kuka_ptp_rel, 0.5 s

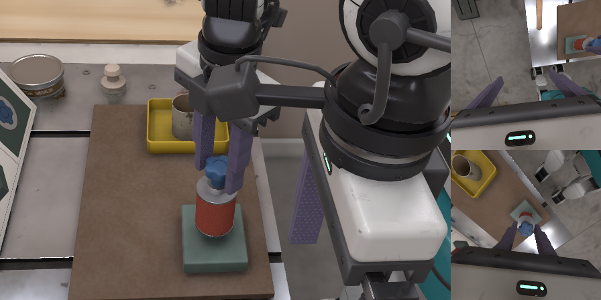R joints 121 17 -102 97 -61 85 36, 405 -29 162, 0 0 -100, -63 78 0, 46. L joints -13 138 43 102 140 -96 40, 357 259 304, 0 0 -100, 0 -100 0, 128. Torso joints 330. Base. Camera 478 494 685, -11 -73 -68, -99 9 7

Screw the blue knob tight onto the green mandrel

R: PTP_REL {A1 -6.97, A2 1.16, A3 8.31, A4 0.28, A5 -6.07, A6 5.91, A7 -61.17}
L: PTP_REL {A1 -0.02, A2 -0.03, A3 -0.03, A4 0.09, A5 -0.04, A6 0.08, A7 0.03}
